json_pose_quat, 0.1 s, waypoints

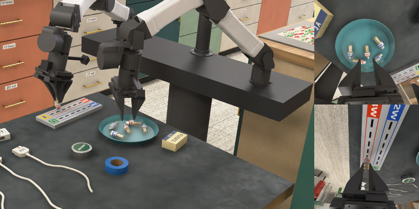R 572 -114 58, 31 0 -95, -3 100 -1, 15. L 500 104 50, -3 -12 -99, 85 -52 3, 34. Camera 1528 945 697, -74 -53 -41, -61 79 8
{"right": {"position": [0.572, -0.114, 0.058], "rotation": [0.154, -0.016, 0.988, -0.001], "gripper": 0.015}, "left": {"position": [0.500, 0.104, 0.050], "rotation": [0.045, 0.871, 0.486, -0.045], "gripper": 0.034}}

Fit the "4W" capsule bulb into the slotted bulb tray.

{"right": {"rotation": [0.156, -0.019, 0.988, -0.004], "gripper": 0.012}, "left": {"rotation": [0.045, 0.869, 0.490, -0.047]}}
